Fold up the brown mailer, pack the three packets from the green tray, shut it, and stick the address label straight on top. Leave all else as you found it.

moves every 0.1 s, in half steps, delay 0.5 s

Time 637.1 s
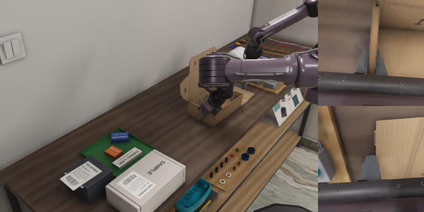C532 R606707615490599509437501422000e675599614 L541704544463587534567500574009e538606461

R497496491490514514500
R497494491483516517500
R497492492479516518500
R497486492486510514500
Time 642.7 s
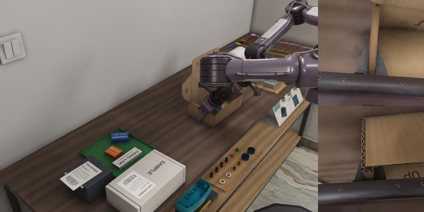C532 R579703586461585535432500426009e651605608 L541704544464587534567499574009e538606461

R496502501500500500500 L496502501500500500500
hold
hold
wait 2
R503498497500500500500 L503498497500500500500
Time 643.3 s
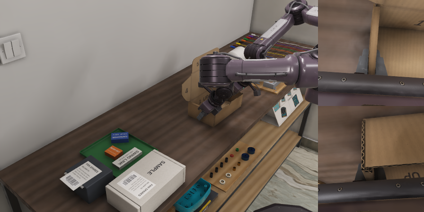C532 R579703586462586534432500426009e651605608 L541704544464587534567499574009e538606461

hold
hold
hold
hold
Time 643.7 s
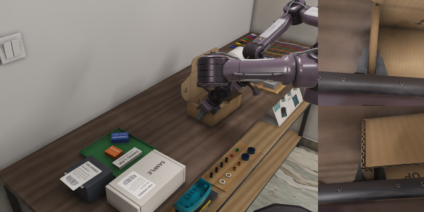C532 R578703586463586534432500426009e651605608 L540704544464588533567500574009e538605461

R502500499500500500515 L502500499500500500515
R500500500 L500500500
hold
R502500499
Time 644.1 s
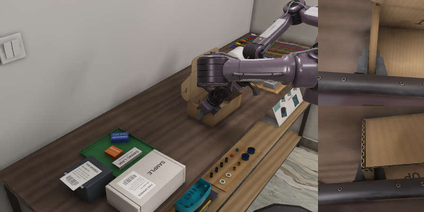C532 R578703586463587534432500426009e651605608 L540704544465588533567500574009e538605461

hold
hold
hold
L502500499
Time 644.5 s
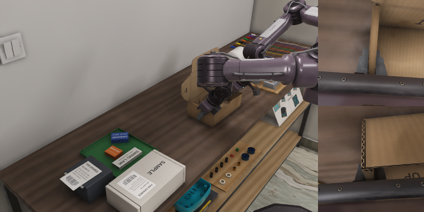C532 R578703586463587534432500426010e652605608 L540704544465588533567500574009e538605461

hold
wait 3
R502498499503500501500
R502498499506500504500
hold
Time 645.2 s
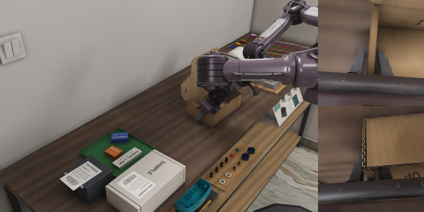C532 R578703586463587534432500426024e652605608 L540704544465588533567500574024e538605461

R503498497501500502500
hold
R502500499
R502494499 L501492497
R504478499 L503474497
R506452498 L503446497
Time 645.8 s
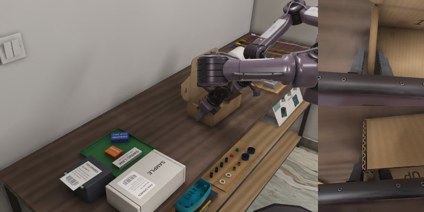C532 R578703586461585536432500426024e651605608 L541704544465588533567500574024e538605461

R506420500 L502412495
R505406509501488496522 L486404479500490500533
R511422526501462485500 L454440436500470500500
R516444539502444476500 L418478415500454500500e499484445
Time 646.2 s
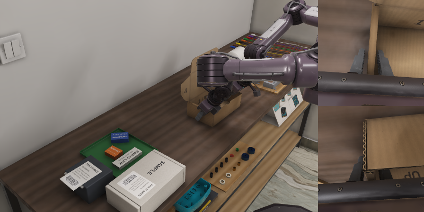C532 R578702586461585536432500426024e652605608 L540703544465588533567500574024e538605461

R518456544501436474500 L388498432497452499500
R519460546499434475500e553468504 L370504457497454499500
R519462548501434472500 L364506477500456500500
R521462548501434474500 L364506487500460500500
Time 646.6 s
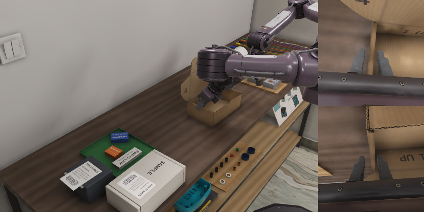C532 R579687587461585534435501424024e656597610 L539687542464588532565499576024e537598456

R523462545501434474500 L363506492500462500500
R524462544501438474500 L372504493500464500500
R521466539500444477500 L387504494498468501500e507512574
R519468536501450480500 L399504496499472503500e509512584
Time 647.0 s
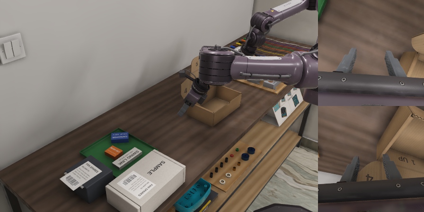C532 R583676597466592518478510403046e672589613 L516685527456588517535500594057e537596447

R521466539503446478500 L427498499501480502500e509514567
R524464544502440476500e448450474 L471498498501492502500e508508535
R518470534500454481500e454454474
R509482514501480491500e474478486
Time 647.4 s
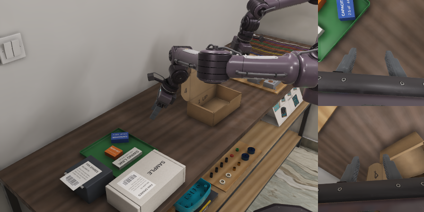C532 R588668607480598504529510405046e674583612 L486686525454589503506500600057e537598456

L504498499
hold
hold
hold
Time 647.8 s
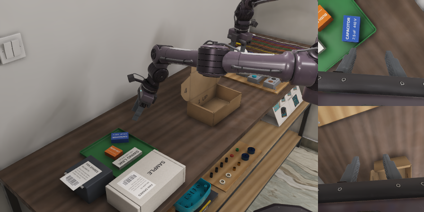C532 R592661617496600500567502426046e667575608 L470687524454589495490500600057e539600467

B500502500
B500511500
B501525500
B501537499
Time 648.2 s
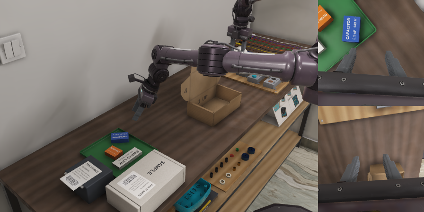C532 R593659619500600500573500432046e665572607 L470687524453588496491500600057e539599467

B501542500
B501537500
B501523500
hold
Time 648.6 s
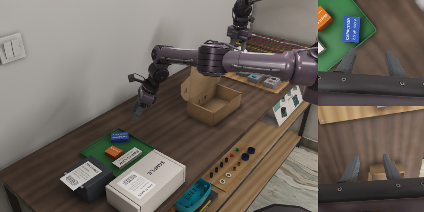C532 R592659618500600500573500432046e664572605 L469687524453588495491500600057e537600466

hold
hold
hold
hold
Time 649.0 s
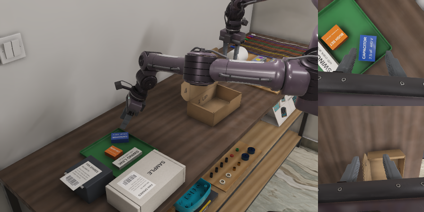C532 R580658603500600500573500432046e653572592 L457688509454588496491500600057e527600453

hold
hold
hold
hold
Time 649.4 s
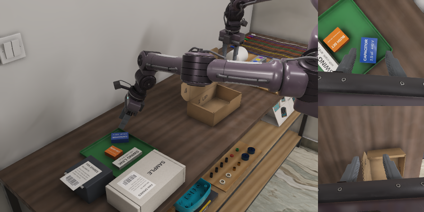C532 R581659605500600499573500432046e653572592 L458686511453588496491500600057e526599452

hold
L504532499
L503564497500498500500
L501564496
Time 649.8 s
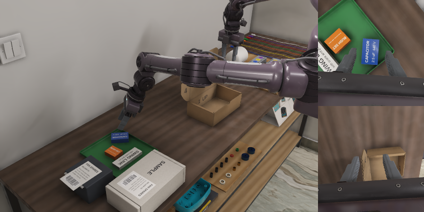C532 R579659603500600500573500432046e652572591 L457687508453588496491500600057e526600452

L499550498
L504536499
L506524498
L504510499
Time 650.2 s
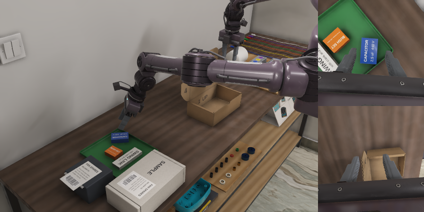C532 R580659604500600500573500432046e652572591 L457690509453588496491500600057e526601453

hold
L501498497
L501498497500500500497
hold
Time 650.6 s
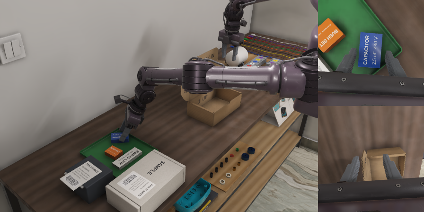C532 R580659604500600500573500432046e652572591 L457702509453588495490500600057e527608456

hold
L503498497500500500497
hold
L503498497500500500497
hold
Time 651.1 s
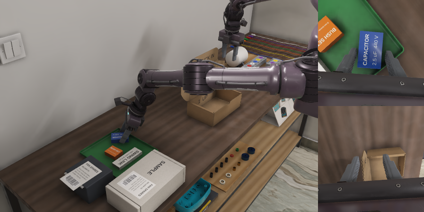C532 R580659604500600500573500432046e652572591 L457704509453588495490500600057e527609456

L502496499500500500497
hold
L504498499500500500497
L503498497
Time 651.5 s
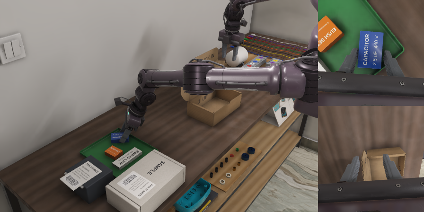C532 R580659604500600500573500432046e652572591 L457704509453588495490500600048e527609456

hold
L503496497
L503482497
L501462497
L502444499
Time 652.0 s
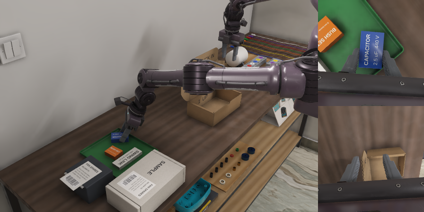C532 R580659604500600500573500432046e652572591 L457704509453588495490501600044e527609457

L503430497
L503426497
L501432497
L502458499
hold
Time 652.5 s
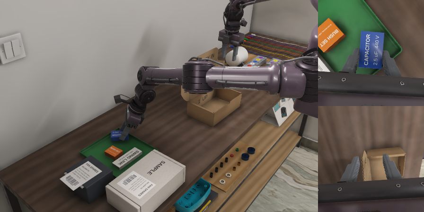C532 R580659604500600500573500432046e652572591 L457700509453588495490501600044e527607455

L503498497
hold
hold
hold
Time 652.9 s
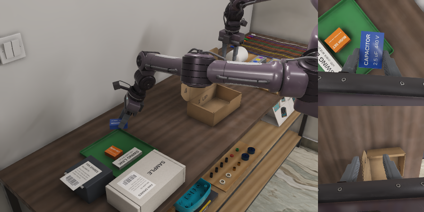C532 R580659603500600500573500432046e652572591 L457685509453588495490500600044e526599452

hold
hold
L501498497
hold
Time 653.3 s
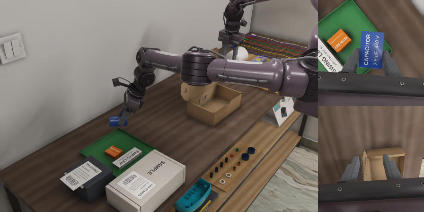C532 R580659604500600500573500432046e652572591 L457683509454588495490501600044e525598451

hold
L557498516501514502500e498488484
L611498532501526502500
L632496536500530500500
L631498538500530500500
L631500540500532500500
L629500539499532498500
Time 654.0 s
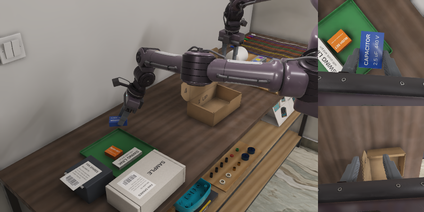C532 R580659604500600500573500432046e652572591 L458683509453588496491500600044e525598451

L627498539499530498500e505492526
L627498541499530498500
L626498548500528500500
L621500559500526500500
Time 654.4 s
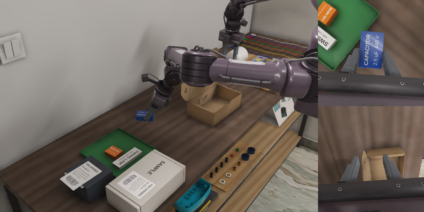C532 R580659603500600500573500432046e652572591 L487683518453588507515500599044e524595445

L609500573500524500500
L601500585502522499500e534502590
L594500591499518498500
L588498598499516498500
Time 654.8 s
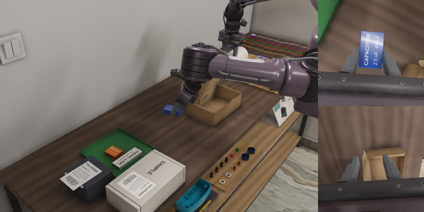C532 R580659604500600500573500432046e652572591 L515683528456588518538500593044e525594449

L586498599500516500500
L586496597502516499500
L586498597502516499500
L579498591502514499500
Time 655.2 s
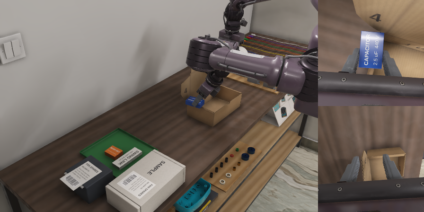C532 R580659604500600500573500432046e652572591 L539683546460588525554500584044e531595467

L549496555503510501500
hold
hold
L496498495
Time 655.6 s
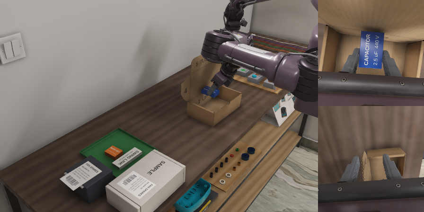C532 R580659604500600500573500432046e652572591 L558683569464589529564500577044e544597487

hold
hold
hold
L501498496
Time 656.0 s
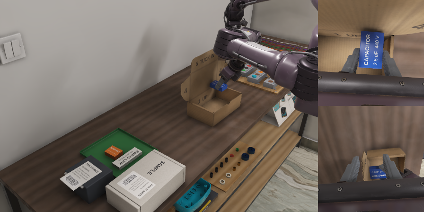C532 R580659604500600500573500432046e652572591 L567683579465588532568500573044e555599497

L500516494
L499548496
L499566498
L499566498
